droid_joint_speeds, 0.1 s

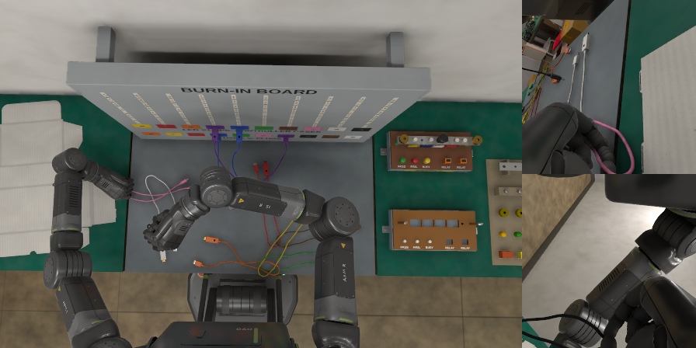R joints 67 8 -65 98 -62 64 68, 287 191 346, 4 83 -55, -99 12 11, 0, tips 18 40 107, 19 51 108, 6 45 62, -10 44 55, -22 42 51. L joints 37 38 -28 49 82 -102 -154, 427 365 3, 22 -27 -94, 77 64 0, 0, tips 16 -42 107, 19 -51 108, 7 -45 63, -10 -43 56, -22 -42 51. Torso joints 382. Base. Camera 308 -67 1275, 13 -1 -99, 1 -100 1

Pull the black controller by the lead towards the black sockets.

[0.00, 0.00, 0.00, 0.00, 0.00, 0.00, 0.00, 1.00, 0.000, 0.000, 0.000, 0.000, 0.000, 0.000, 0.000, 0.000, 0.000, 0.000, 0.000, 0.000, 0.000, 0.000, 0.000, 0.00, 0.00, 0.00, 0.00, 0.00, 0.00, 0.00, 1.00, 0.000, 0.000, 0.000, 0.000, 0.000, 0.000, 0.000, 0.000, 0.000, 0.000, 0.000, 0.000, 0.000, 0.000, 0.000, 0.000, 0.000, 0.000, 0.00]
